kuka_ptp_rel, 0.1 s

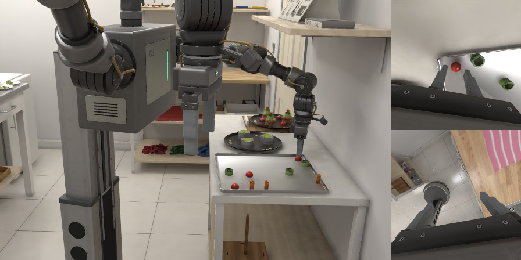R joints -9 131 13 110 -75 38 124, 386 -507 1302, 0 0 -100, 0 -100 0, 110. L joints 79 47 -104 59 -67 5 99, 563 510 926, 0 0 -100, -8 -100 0, 40. Torso joints 870. Base. Camera 541 -1146 1521, -24 92 -30, 97 25 2

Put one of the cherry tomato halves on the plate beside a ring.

R: PTP_REL {A1 -0.08, A2 0.05, A3 0.05, A4 -0.02, A5 0.04, A6 0.01, A7 0.05}
L: PTP_REL {A1 -0.94, A2 -0.58, A3 -0.02, A4 -1.27, A5 0.79, A6 0.21, A7 -0.51}
L: GRIP(36.5)
